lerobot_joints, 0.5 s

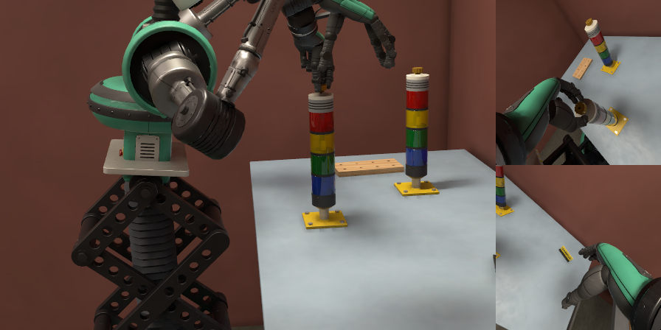R joints 30 73 29 120 82 -110 22, 378 -400 426, 0 0 -100, 100 0 0, 96, tips 15 -12 123, 21 106 124, 4 106 125, -13 107 122, -28 104 102. L joints 135 -5 -101 89 106 -108 143, 393 -81 339, 0 -2 -100, -53 -85 1, 33, tips 15 -23 125, 24 -71 125, 6 -71 125, -10 -40 66, -21 -39 59. Torso joints 237. Base. Camera 33 -1574 580, 11 96 -27, 99 -13 -6
{"right_j1.pos": 29.7, "right_j2.pos": 72.6, "right_j3.pos": 29.0, "right_j4.pos": 120.0, "right_j5.pos": 81.7, "right_j6.pos": -109.6, "right_j7.pos": 22.0, "right_grip.pos": 100, "right_thumb_x.pos": 14.9, "right_thumb_y.pos": -12.1, "right_thumb_z.pos": 123.0, "right_index_x.pos": 21.1, "right_index_y.pos": 105.7, "right_index_z.pos": 124.2, "right_middle_x.pos": 4.0, "right_middle_y.pos": 106.3, "right_middle_z.pos": 125.3, "right_ring_x.pos": -12.5, "right_ring_y.pos": 106.7, "right_ring_z.pos": 121.6, "right_little_x.pos": -28.2, "right_little_y.pos": 104.4, "right_little_z.pos": 102.2, "left_j1.pos": 134.5, "left_j2.pos": -5.3, "left_j3.pos": -101.2, "left_j4.pos": 89.0, "left_j5.pos": 106.2, "left_j6.pos": -107.8, "left_j7.pos": 143.4, "left_grip.pos": 34, "left_thumb_x.pos": 15.3, "left_thumb_y.pos": -23.1, "left_thumb_z.pos": 124.6, "left_index_x.pos": 24.2, "left_index_y.pos": -70.7, "left_index_z.pos": 125.4, "left_middle_x.pos": 6.4, "left_middle_y.pos": -71.3, "left_middle_z.pos": 125.0, "left_ring_x.pos": -10.0, "left_ring_y.pos": -40.0, "left_ring_z.pos": 65.6, "left_little_x.pos": -21.4, "left_little_y.pos": -38.8, "left_little_z.pos": 59.4, "t1.pos": 237.0, "forward.pos": 0.0, "left.pos": 0.0, "turn_left.pos": 0.0}

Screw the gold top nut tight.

{"right_j1.pos": 29.9, "right_j2.pos": 72.9, "right_j3.pos": 28.7, "right_j4.pos": 119.9, "right_j5.pos": 81.9, "right_j6.pos": -109.4, "right_j7.pos": 22.1, "right_grip.pos": 100, "right_thumb_x.pos": 14.9, "right_thumb_y.pos": -12.0, "right_thumb_z.pos": 123.1, "right_index_x.pos": 21.1, "right_index_y.pos": 105.6, "right_index_z.pos": 124.3, "right_middle_x.pos": 3.9, "right_middle_y.pos": 106.3, "right_middle_z.pos": 125.3, "right_ring_x.pos": -12.6, "right_ring_y.pos": 106.7, "right_ring_z.pos": 121.6, "right_little_x.pos": -28.2, "right_little_y.pos": 104.3, "right_little_z.pos": 102.2, "left_j1.pos": 133.4, "left_j2.pos": -12.4, "left_j3.pos": -106.1, "left_j4.pos": 73.6, "left_j5.pos": 120.7, "left_j6.pos": -115.4, "left_j7.pos": 162.1, "left_grip.pos": 34, "left_thumb_x.pos": 15.7, "left_thumb_y.pos": -23.1, "left_thumb_z.pos": 124.3, "left_index_x.pos": 24.0, "left_index_y.pos": -71.4, "left_index_z.pos": 125.5, "left_middle_x.pos": 6.4, "left_middle_y.pos": -71.8, "left_middle_z.pos": 125.0, "left_ring_x.pos": -10.0, "left_ring_y.pos": -40.0, "left_ring_z.pos": 65.7, "left_little_x.pos": -21.1, "left_little_y.pos": -38.9, "left_little_z.pos": 59.0, "t1.pos": 236.5, "forward.pos": 0.1, "left.pos": -0.1, "turn_left.pos": 0.0}
